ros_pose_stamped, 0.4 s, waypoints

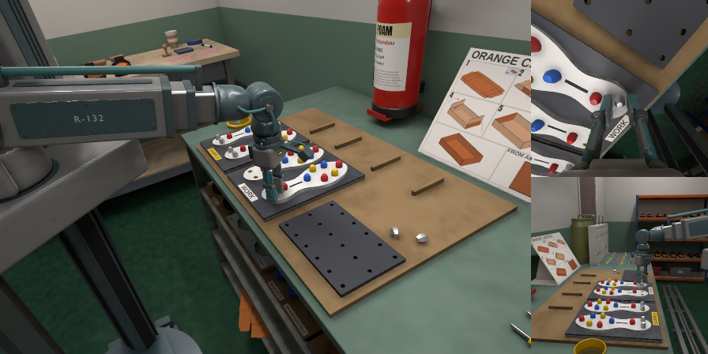R 390 359 55, 0 0 -100, 0 -100 0, 23. Base. Camera 740 -208 525, -46 70 -54, 87 47 -12
pose: {position: {x: 0.3899, y: 0.3588, z: 0.0554}, orientation: {x: 1.000, y: 0.002, z: 0.000, w: 0.000}}
gripper: {position: 0.0235}
base: {forward: 0.0000, left: 0.0000, turn_left: 0.000}

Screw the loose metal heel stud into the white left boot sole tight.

pose: {position: {x: 0.3901, y: 0.3591, z: 0.0551}, orientation: {x: 1.000, y: 0.003, z: 0.000, w: 0.000}}
gripper: {position: 0.0000}
base: {forward: 0.0003, left: -0.0002, turn_left: 0.000}
